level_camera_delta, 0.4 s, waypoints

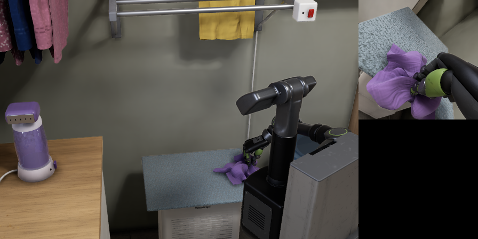R 293 1089 1529, -7 100 0, -100 -7 -6, 0, tips 16 41 113, 25 56 111, 8 56 116, -12 48 55, -26 46 51. Camera 1149, 0 50 87, 100 1 0

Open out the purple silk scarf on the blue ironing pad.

R500494500500500500550t501474500i500528503m499527499r500499505l500499505
